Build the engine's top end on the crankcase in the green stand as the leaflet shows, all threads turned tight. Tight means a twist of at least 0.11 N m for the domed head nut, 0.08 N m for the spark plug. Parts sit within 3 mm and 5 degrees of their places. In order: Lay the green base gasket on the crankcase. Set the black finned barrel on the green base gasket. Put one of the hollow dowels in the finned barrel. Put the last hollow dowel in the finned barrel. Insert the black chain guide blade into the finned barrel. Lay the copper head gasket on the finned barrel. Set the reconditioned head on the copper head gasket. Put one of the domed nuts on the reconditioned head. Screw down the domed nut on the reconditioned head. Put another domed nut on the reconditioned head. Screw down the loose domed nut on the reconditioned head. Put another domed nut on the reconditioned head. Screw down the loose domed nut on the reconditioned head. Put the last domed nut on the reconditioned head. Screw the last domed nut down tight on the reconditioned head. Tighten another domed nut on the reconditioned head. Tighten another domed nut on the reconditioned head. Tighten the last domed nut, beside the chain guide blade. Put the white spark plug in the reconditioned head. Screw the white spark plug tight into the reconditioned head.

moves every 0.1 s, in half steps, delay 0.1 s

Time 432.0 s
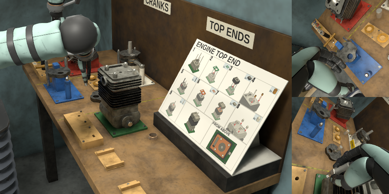C526 R450625550500600500503500600010t512529604i520552605m506550604e461559457 L419606602519591462542458419032t513484605i520439605m505438605e352541623

R525434497500462500500
R531442496500462500500
R544456497500462500500
R555468499500462500500
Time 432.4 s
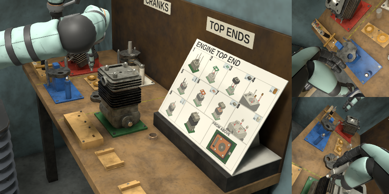C526 R456611549500600500475500597010t512529604i520552605m506550604e461559455 L419606602519591462542458419032t513484605i520439605m505438605e352541623

R560482498500462500500
R563492497500462500500
R563502497501464498500e499538554
R559510497501466498500e495546563
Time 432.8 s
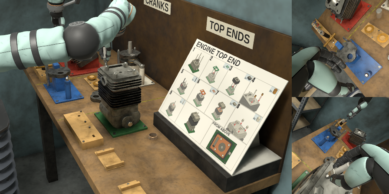C526 R470606549500600500448500585010t512529604i520552605m506550604e462565462 L419606602519591462542458419032t513484605i520439605m505438605e352541623

R543516496498474499500e491542558
R525518497498482499500e492532547
R511510498499490497500
hold
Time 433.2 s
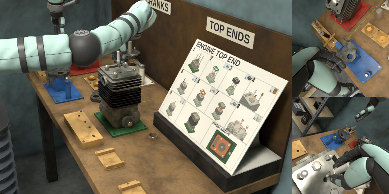C526 R480610549499600500431499572010t512529604i520552605m506550604e460573473 L419606602519591462542458419032t513484605i520439605m505438605e352541623

hold
hold
hold
hold
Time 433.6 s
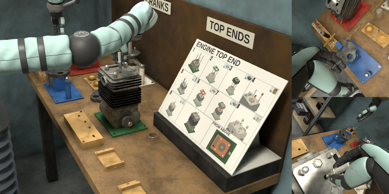C526 R481610549500600500430500572010t512529604i520552605m506550604e460574473 L419606602519591462542458419032t513484605i520439605m505438605e352541623

R500502500497500505500
R502508501495500508500
R502508501496500507500e489514529
R498506499e494518517
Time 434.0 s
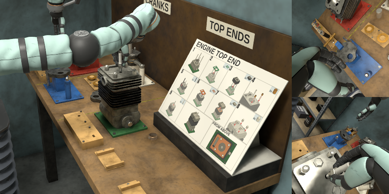C526 R481612549496600498430499572010t512529604i520552605m506550604e459574476 L419606602519591462542458419032t513484605i520439605m505438605e352541623

R497506498e496516510
R498506496e497512508
R498506496e495512504
R495504497502500497500e500512500
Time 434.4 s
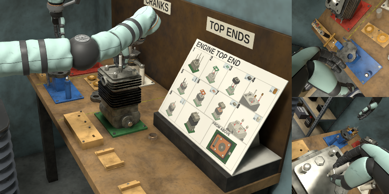C526 R481614549495600497430499572010t512529604i520552605m506550604e459578478 L419606602519591462542458419032t513484605i520439605m505438605e352541623

R495502497504500493500
R495500497505500492500
R495500497t503509497m499498499
R495500497
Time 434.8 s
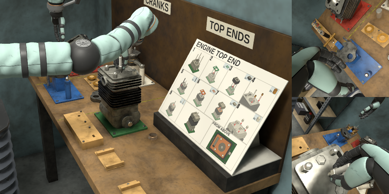C526 R481615549500600500430500572010t512528604i520552605m506549604e460580475 L419606601519591462542458419032t513484605i520439605m505438605e352541623

hold
hold
R497496498
Rm500499500
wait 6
R497498498500548500500t502510497i499494498m500498500
R497500498498594499500t503511497
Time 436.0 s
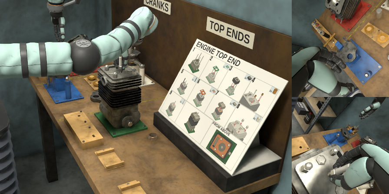C526 R481615549500600500430500572010t512528604i520551605m505549604e460580474 L419606602519591462542458419032t513484605i520439605m505438605e352541623

R496500495501608498500t503512497i499494498
R498500496503610499500m500498499
R497500498502608501500i499493498m500497499
R496500500500608500500
